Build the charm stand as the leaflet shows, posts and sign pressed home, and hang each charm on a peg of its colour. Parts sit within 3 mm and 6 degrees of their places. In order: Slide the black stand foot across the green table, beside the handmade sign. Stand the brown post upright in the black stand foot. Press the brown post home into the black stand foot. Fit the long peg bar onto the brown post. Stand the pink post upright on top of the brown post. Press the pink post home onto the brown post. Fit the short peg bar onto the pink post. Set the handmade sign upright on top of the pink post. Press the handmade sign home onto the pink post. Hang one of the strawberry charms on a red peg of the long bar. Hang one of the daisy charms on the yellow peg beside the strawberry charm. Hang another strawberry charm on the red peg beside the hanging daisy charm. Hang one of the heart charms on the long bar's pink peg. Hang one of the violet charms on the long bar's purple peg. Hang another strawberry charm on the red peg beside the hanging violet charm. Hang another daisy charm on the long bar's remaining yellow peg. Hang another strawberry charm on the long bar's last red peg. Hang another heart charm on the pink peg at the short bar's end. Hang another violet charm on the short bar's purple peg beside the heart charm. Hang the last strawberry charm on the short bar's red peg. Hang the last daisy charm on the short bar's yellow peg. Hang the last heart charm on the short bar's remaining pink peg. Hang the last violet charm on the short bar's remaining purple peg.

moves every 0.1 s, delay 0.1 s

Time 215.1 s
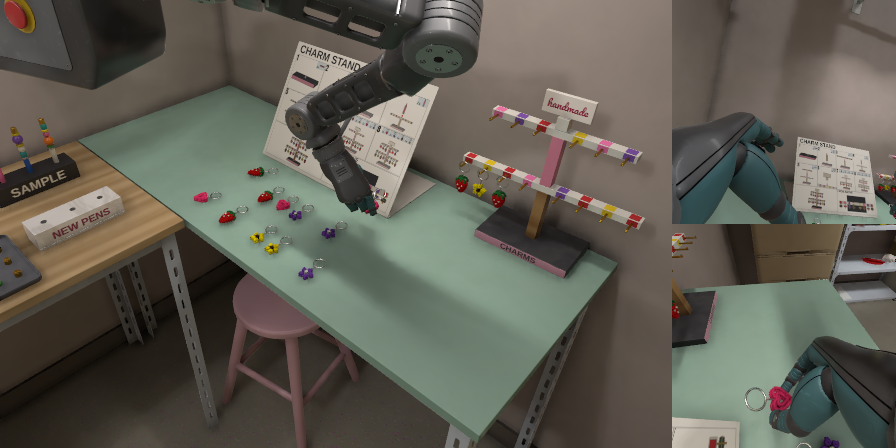C538 R518660470538582542535530411013t515529624i514569625m506545563r490543556e534556422 L361599525583552479456538418096t515512623i521394624m504394625r487393622e308588427

R543503488515501486500
R545504489515500486500
R545505487514500486500
R544504488513500486500
R545502488514500486500
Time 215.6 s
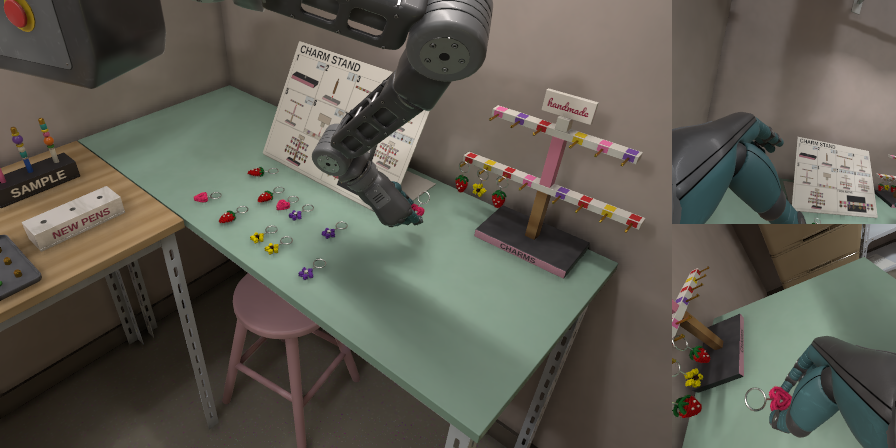C538 R541661464555558560543541420013t515529624i514569625m506545563r490543556e533554415 L361599525583552479456538418096t515512623i521394624m504394625r487393622e308587427

R545501489514500486500
R545500489514499486500
R544497491513499486500
R544494491513499486500
R544490492514500486500
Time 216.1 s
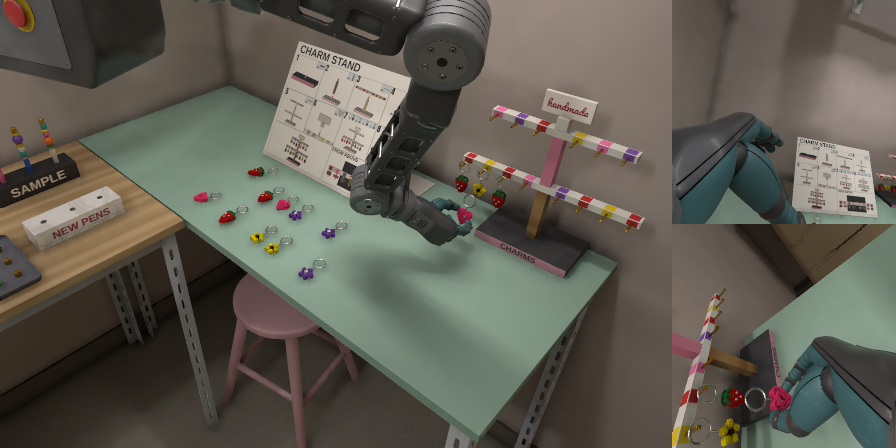C538 R564660460565527571555547431013t515529624i514569625m506545563r490543556e532557413 L361599525583552479456538418096t515512623i521394624m504394625r487393622e308587427

R542487493513499487500
R534487494511499489500e500503504
R525489496508500492500
R514494499
R505498499501500498500
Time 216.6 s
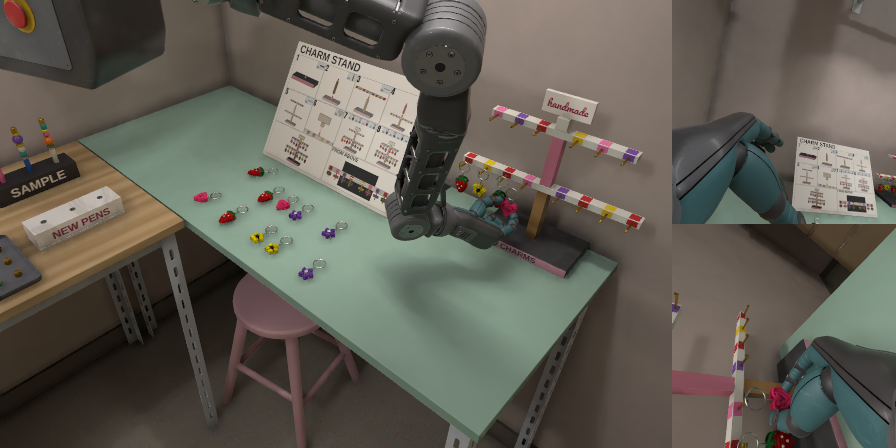C538 R582653457567500574565548441013t515529624i514569625m506545563r490543556e532559414 L361599525583552479456538418096t515512623i521394624m504394625r487393622e308588427

hold
R499500499500500500500
hold
hold
R503501504499500499500
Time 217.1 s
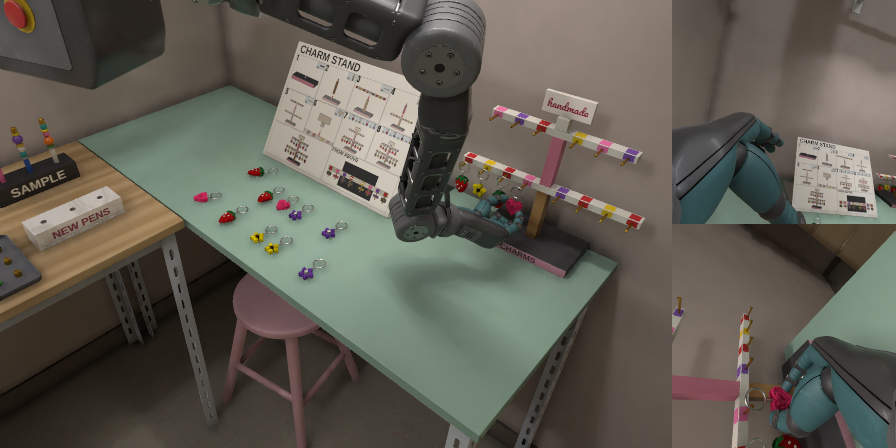C538 R582653457567500574565548441013t515529624i514569625m506545563r490543556e532559414 L361599525583552479456538418096t515512623i521394624m504394625r487393622e308588427

R505501508498500497500
R508501512
R509501512
R510501511
R509503509
